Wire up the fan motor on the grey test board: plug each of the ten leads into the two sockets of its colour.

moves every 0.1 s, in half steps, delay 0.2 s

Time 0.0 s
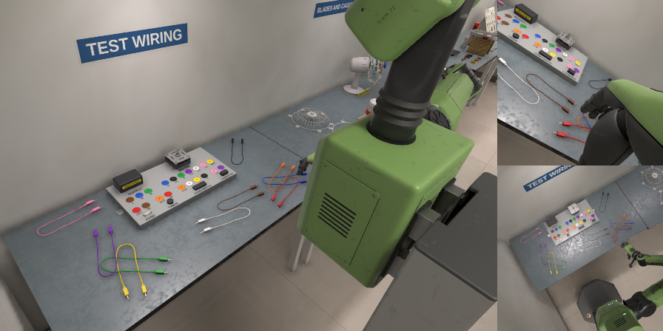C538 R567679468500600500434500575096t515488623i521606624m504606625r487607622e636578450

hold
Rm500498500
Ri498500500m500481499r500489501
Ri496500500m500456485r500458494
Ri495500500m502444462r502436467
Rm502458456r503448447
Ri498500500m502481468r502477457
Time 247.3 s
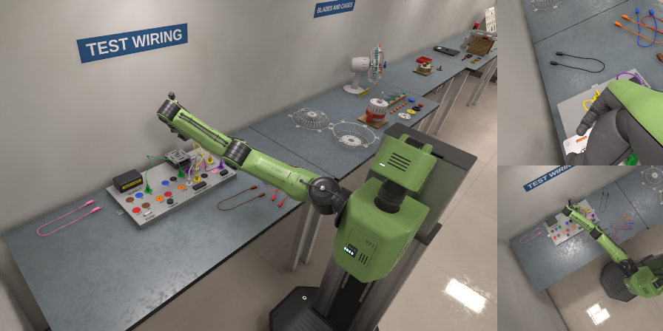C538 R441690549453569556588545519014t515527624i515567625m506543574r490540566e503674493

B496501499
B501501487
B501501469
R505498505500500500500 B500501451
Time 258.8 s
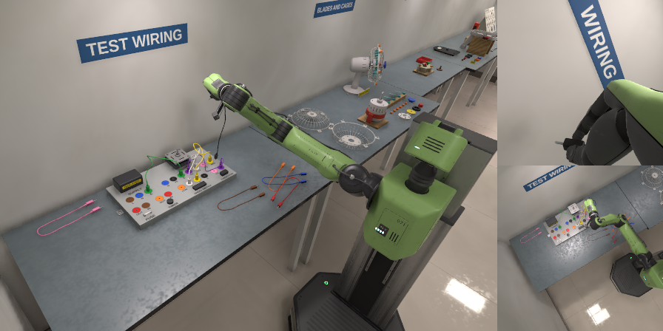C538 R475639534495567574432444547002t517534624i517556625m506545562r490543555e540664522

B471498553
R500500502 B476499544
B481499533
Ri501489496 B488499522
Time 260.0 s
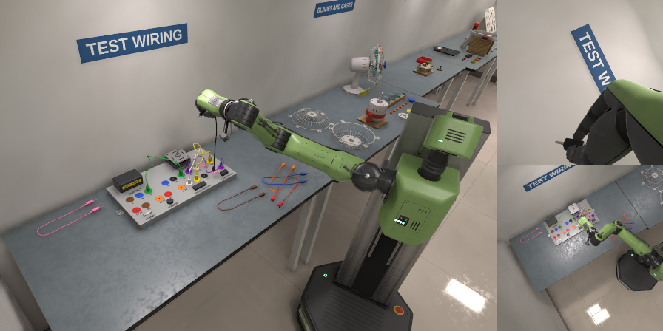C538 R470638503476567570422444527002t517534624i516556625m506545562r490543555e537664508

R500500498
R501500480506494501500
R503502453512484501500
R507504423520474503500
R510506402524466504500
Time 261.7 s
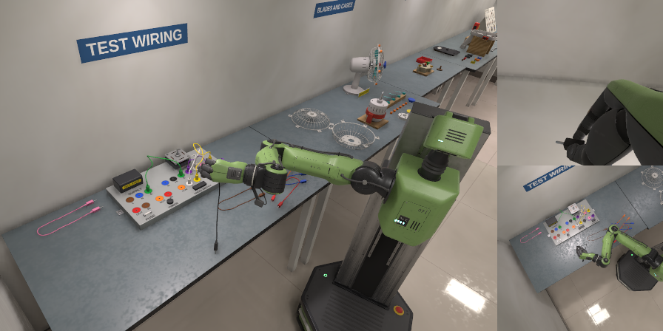C538 R476663452434530569426461446000t517535623i516556625m507545563r490543555e534677502

R469574583516542477500
R465566590513542481500
R466558597506544485500
R467548601500546490500
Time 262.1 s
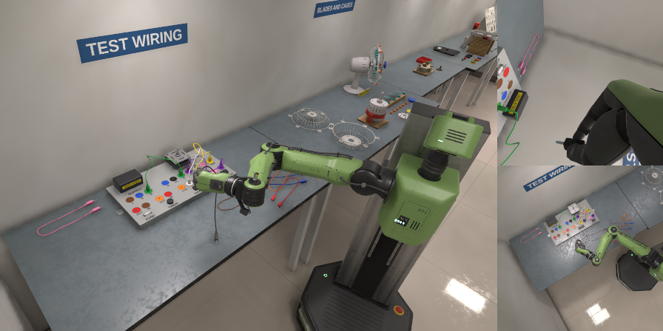C538 R471681469465527590407485467000t517535623i516556625m507545563r490543555e534681502

R472538606493548496500
R479530610487550501500
R488524606484552506500
R497520602481550512500
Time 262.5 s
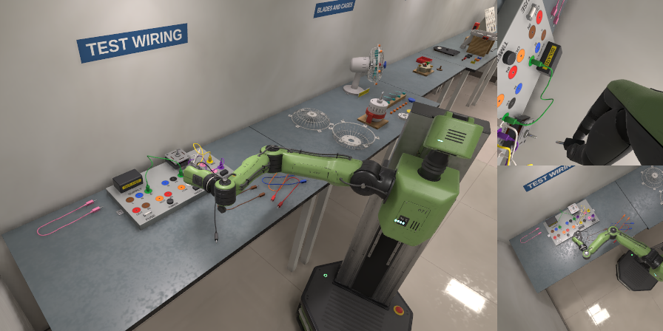C538 R465692492501527596400494502000t517535623i516556625m507545563r490543555e535684502

R503522596478550515500t501524490i505475487
R507528588477548517500
R509542579475546518500
R508556568473542518500
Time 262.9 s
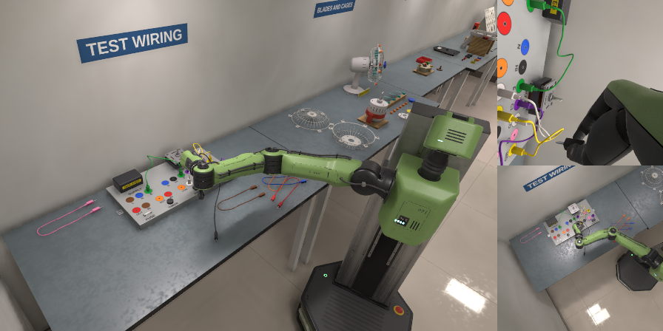C538 R465698515535541584410491542000t517535623i516556625m507545563r490543555e534685500

R503566546475532518500
R498570526477522517500
R495558511483514512500
R497544505488508507500
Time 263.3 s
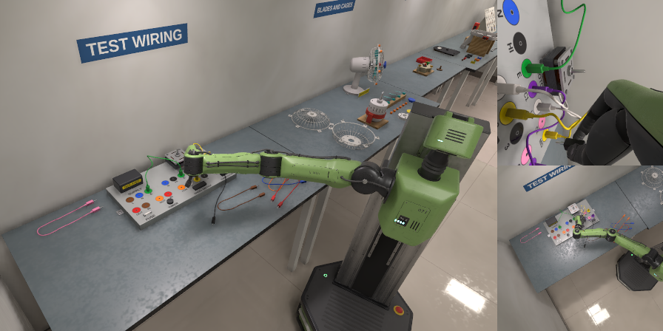C538 R468711529551561560428492569000t516535623i516556625m506545563r490543555e533687497

R498524501495504505500i505475488
Rt501516495i503482493m500500499
Rt500511497i502487496
hold
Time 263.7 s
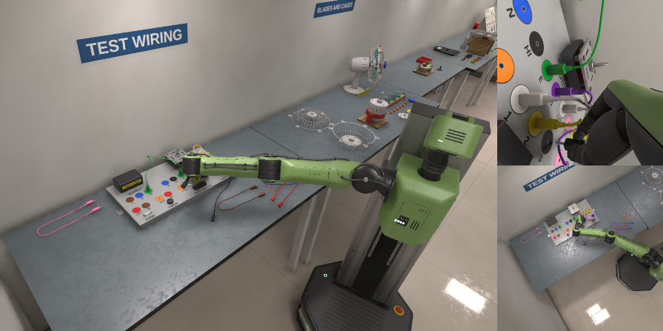C538 R468722530552570550435494575000t516535623i516556625m506545563r490543555e533689494

Rt500513496
hold
R500500500
R500504500
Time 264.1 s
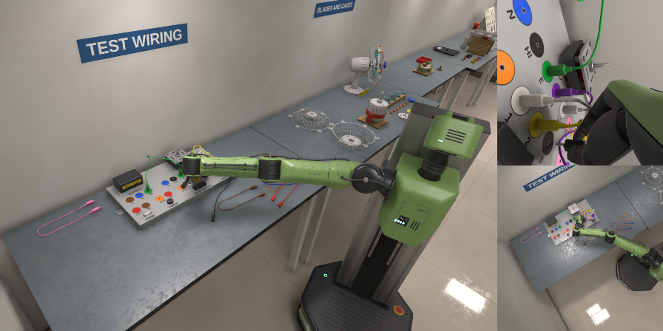C538 R467722530551570550434494575001t515534624i516556626m507545562r490543555e533689494

R500510502
R500510502
R500510502
R500508500
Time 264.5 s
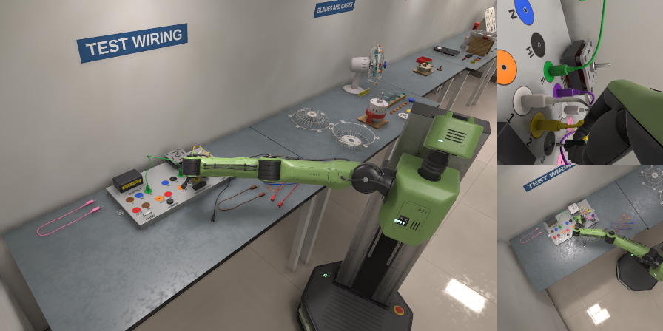C538 R467723530551570550434494575001t515534624i516556626m507545562r490543555e533689494

R500508500
R500508500
R500508500
R500506498
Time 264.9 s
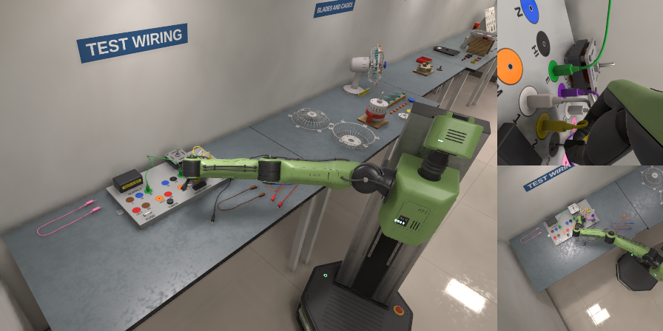C538 R467725531551570550434494575001t515534624i516556626m507545562r490543555e533690493

R500506498t502514496i503485494m500500501
R500506500t502517495i503482493
Rt502520493i504479491
Rt503522492i505477490
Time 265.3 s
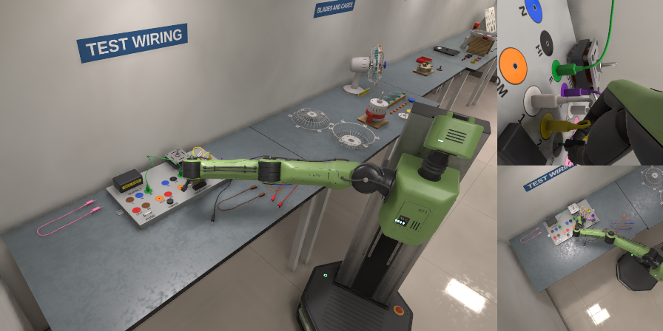C538 R467726530551570550434494575001t515535624i516556626m507545562r490543555e533691493

Rt503525490i505474488
Rt504527488i506472486
R501504496502498499500
R500504494504496499500
R500508494506496500500
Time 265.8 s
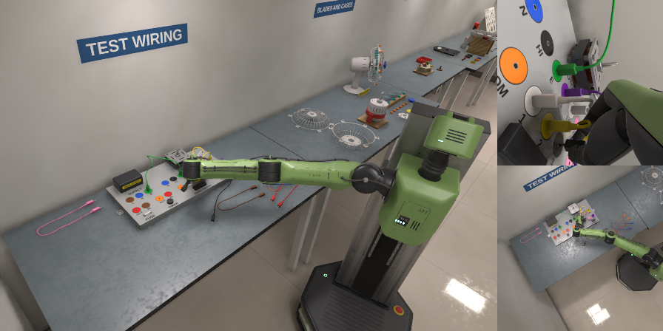C538 R467726531551570550434493575000t514535624i516556626m507545563r490543555e533691493

R501510496506498500500
R503512497504498499500
R502514499
R502516499
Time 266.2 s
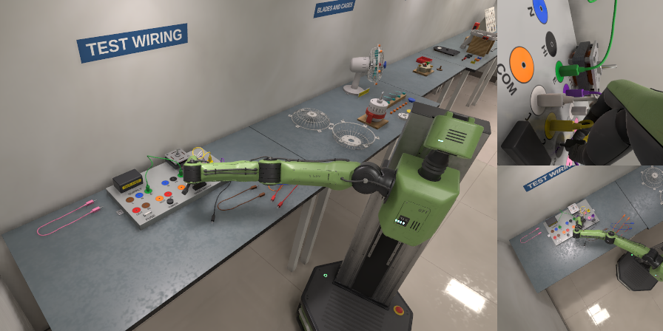C538 R467726530550567555433490573000t514536624i516556626m507545563r490543555e533692494

R502518499
R504518499500502498500
hold
R503516497499502498500
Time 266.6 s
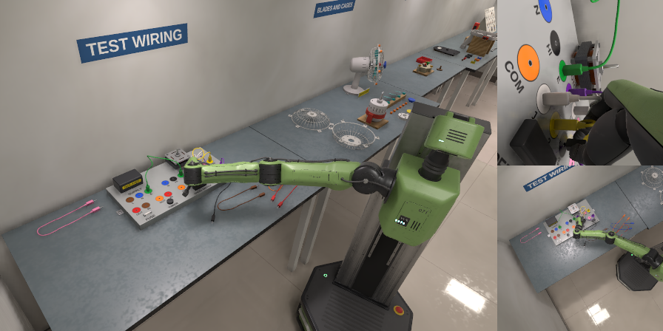C538 R467728530549567556432489573000t514537623i516557626m507545563r490543555e534693494

R501518494
R501518496499500498500
R499516498499498498500
hold
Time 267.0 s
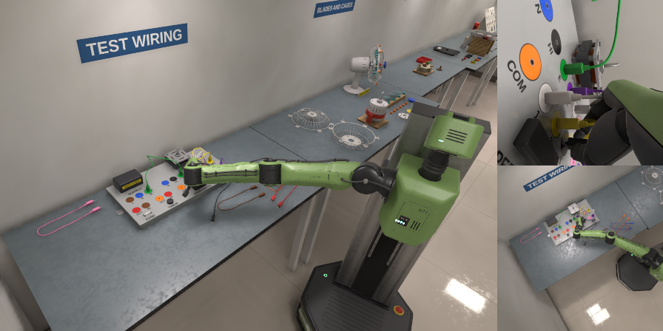C538 R468728529550567555433489574000t513538623i516558626m507546563r490543555e534693494

hold
R500508500t506524490i506469485
R500502500500502500500t505519493i505474489m500499501r500499502
R500500500t503507498i502489495m500498506r500499505
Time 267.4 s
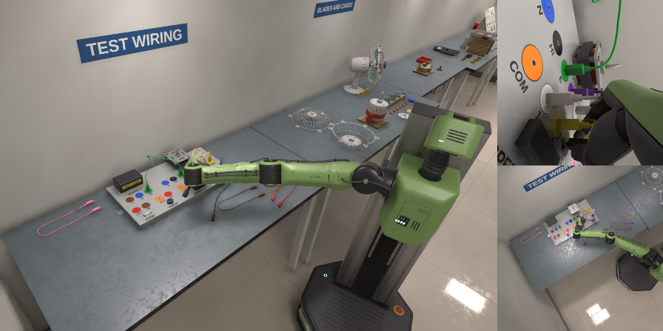C538 R467728529549567556432489573000t512538623i516558626m507546563r490543555e534693493

R500498500t502496501i500502499m500498509r500498509
R502492500497500497500t502494501i499505499m500499505r500498508
R501482502497502495500t502494501m500500502r500499505
R503476505497502497500i499504500m500500502r500500502e498488500
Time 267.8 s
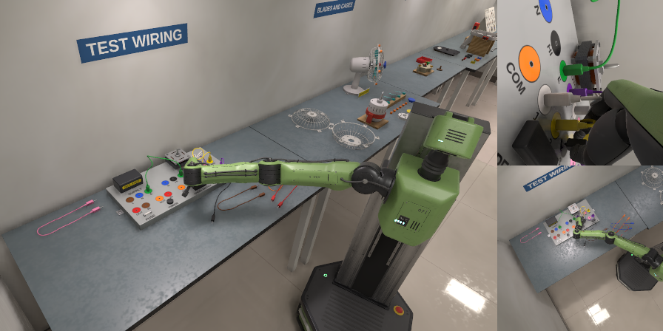C538 R467728530550567555433489573000t513536624i516559626m507543568r490542560e534693494

R502476507495502497500t501499500i500502500m500499503r500500501
R503484505i500501500m500500502
Rt500501500i500499500m499500502
hold
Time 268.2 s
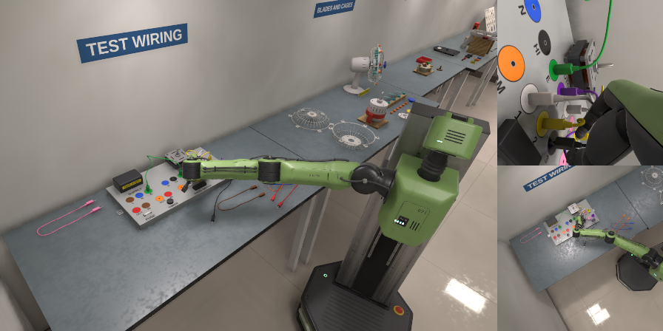C538 R468723530552568552434493575007t515531624i515563625m507543572r490541566e533690494

hold
R502496500t499504500i500497500
R504496501500502500500t500505500i501496500
Rt500505500i501495500
